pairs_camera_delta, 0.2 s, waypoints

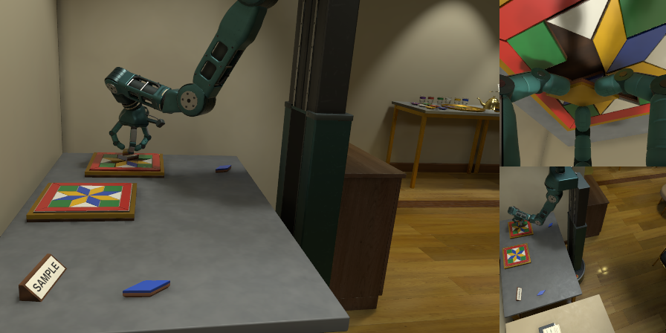R -394 -49 1471, -20 93 30, -66 10 -75, 32, tips 0 -24 136, 20 11 136, -23 13 137. Base. Camera 419, 7 -96 -27

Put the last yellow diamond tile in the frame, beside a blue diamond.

position x=+10 y=+5 z=+14 rotation rx=-1.7 ry=+0.6 rz=-6.3 grip=-15 thumb thumb_x=+0 thumb_y=+3 thumb_z=-2 index index_x=-7 index_y=+0 index_z=-3 middle middle_x=+12 middle_y=-7 middle_z=-8 | base forward=+0 left=+0 turn_left=+0.0
